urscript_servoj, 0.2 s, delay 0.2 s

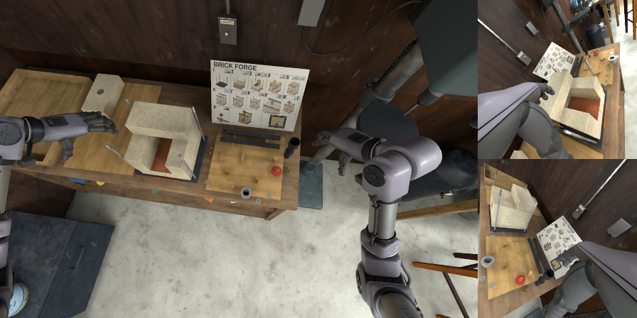R joints 9 20 132 37 -100 -7, 450 -269 361, 0 1 -100, 86 50 0, 96, tips 15 -12 123, 26 104 125, 5 107 125, -16 106 122, -40 102 103. L joints 15 53 102 75 -82 -38, 494 450 358, 3 7 -100, -65 76 4, 96, tips 15 30 112, 28 -123 113, 5 -125 114, -18 -124 110, -43 -118 90. Torso joints 786. Base. Head 0 68. Camera 216 0 934, 37 0 -93, 0 -100 0
servoj([0.1506, 0.3563, 2.2956, 0.6428, -1.7417, -0.1257]) # right
rq_move(0) # right
set_thumb([0.015, -0.012, 0.123]) # right
set_index([0.026, 0.104, 0.125]) # right
set_middle([0.005, 0.107, 0.125]) # right
set_ring([-0.016, 0.106, 0.122]) # right
set_little([-0.040, 0.102, 0.103]) # right
servoj([0.2577, 0.9255, 1.7883, 1.3102, -1.4347, -0.6600]) # left
rq_move(0) # left
set_thumb([0.015, 0.030, 0.112]) # left
set_index([0.028, -0.123, 0.113]) # left
set_middle([0.005, -0.125, 0.114]) # left
set_ring([-0.018, -0.124, 0.110]) # left
set_little([-0.043, -0.118, 0.090]) # left
set_torso([0.786])
set_base([0.000, 0.000, 0.0000])
set_head([-0.0014, 1.1950])

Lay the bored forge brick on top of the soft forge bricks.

servoj([0.1522, 0.3526, 2.2954, 0.6379, -1.7452, -0.1288]) # right
rq_move(1) # right
set_index([0.026, 0.106, 0.124]) # right
set_little([-0.039, 0.101, 0.104]) # right
servoj([0.1495, 1.1004, 1.7274, 1.5619, -1.3601, -0.8942]) # left
set_index([0.028, -0.123, 0.112]) # left
set_middle([0.005, -0.125, 0.113]) # left
set_little([-0.044, -0.118, 0.090]) # left
